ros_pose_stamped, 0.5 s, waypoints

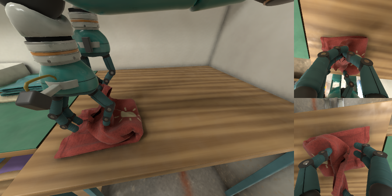R 377 114 69, 0 0 -100, 0 100 0, 55, tips 0 -37 145, 12 35 147, -12 35 147. L 501 109 112, -1 1 -100, 14 -99 -1, 0, tips 0 6 145, 12 5 143, -12 -7 147. Base. Head -6 34. Camera 196 -9 256, 82 -8 -57, -10 -100 0
right_pose: {position: {x: 0.3771, y: 0.1139, z: 0.0692}, orientation: {x: -0.001, y: -1.000, z: 0.002, w: 0.000}}
right_gripper: {position: 0.0545}
right_thumb: {thumb_x: 0.0000, thumb_y: -0.0365, thumb_z: 0.1453}
right_index: {index_x: 0.0115, index_y: 0.0350, index_z: 0.1469}
right_middle: {middle_x: -0.0115, middle_y: 0.0353, middle_z: 0.1470}
left_pose: {position: {x: 0.5014, y: 0.1093, z: 0.1125}, orientation: {x: -0.998, y: -0.068, z: 0.003, w: 0.004}}
left_gripper: {position: 0.0000}
left_thumb: {thumb_x: 0.0000, thumb_y: 0.0059, thumb_z: 0.1448}
left_index: {index_x: 0.0115, index_y: 0.0050, index_z: 0.1429}
left_middle: {middle_x: -0.0115, middle_y: -0.0069, middle_z: 0.1472}
base: {forward: 0.0000, left: 0.0000, turn_left: 0.000}
head: {pan: -0.099, tilt: 0.601}

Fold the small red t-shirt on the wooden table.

right_pose: {position: {x: 0.3789, y: 0.1150, z: 0.0579}, orientation: {x: -0.012, y: -1.000, z: 0.002, w: 0.000}}
right_gripper: {position: 0.0541}
right_thumb: {thumb_x: 0.0000, thumb_y: -0.0362, thumb_z: 0.1453}
right_index: {index_x: 0.0115, index_y: 0.0351, index_z: 0.1474}
right_middle: {middle_x: -0.0115, middle_y: 0.0352, middle_z: 0.1471}
left_pose: {position: {x: 0.5014, y: 0.1092, z: 0.1125}, orientation: {x: -0.998, y: -0.068, z: 0.003, w: 0.004}}
left_thumb: {thumb_x: 0.0000, thumb_y: -0.0198, thumb_z: 0.1290}
left_index: {index_x: 0.0115, index_y: 0.0171, index_z: 0.1356}
left_middle: {middle_x: -0.0115, middle_y: 0.0168, middle_z: 0.1341}
